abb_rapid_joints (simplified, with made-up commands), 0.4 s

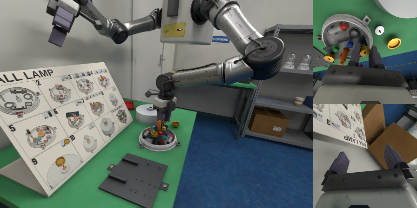R joints 67 -12 -49 55 49 -69 41, 661 185 402, 34 55 -76, -24 83 50, 94. L joints 21 58 -67 118 43 -73 159, 301 285 77, -1 0 -100, -99 -17 1, 26. Torso joints 560. Base. Camera 655 778 380, -49 -79 -36, -86 51 7
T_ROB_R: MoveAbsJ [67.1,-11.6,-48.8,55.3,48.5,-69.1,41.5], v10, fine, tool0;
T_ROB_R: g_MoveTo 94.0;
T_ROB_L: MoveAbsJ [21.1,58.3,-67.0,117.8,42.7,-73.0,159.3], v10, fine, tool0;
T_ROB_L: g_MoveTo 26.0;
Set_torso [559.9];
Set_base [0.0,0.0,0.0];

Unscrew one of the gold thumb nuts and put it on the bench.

T_ROB_R: MoveAbsJ [67.2,-11.5,-48.8,55.3,48.6,-69.2,41.4], v10, fine, tool0;
T_ROB_L: MoveAbsJ [23.4,57.9,-67.3,119.6,43.1,-75.4,155.2], v60, fine, tool0;
T_ROB_L: g_MoveTo 20.5;
Set_base [0.0,0.1,0.0];
